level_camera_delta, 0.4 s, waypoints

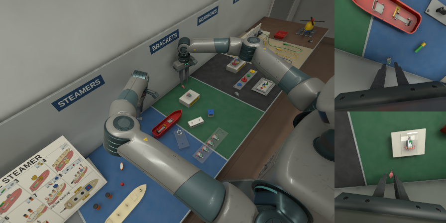R 35 727 880, -4 100 6, -86 0 -52, 26. L -239 711 612, -25 97 6, -22 0 -98, 30. Base. Camera 786, -8 76 65, 99 11 0

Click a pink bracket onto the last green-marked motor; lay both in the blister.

R492544505500501500500 L491558508503505498500 B500500500
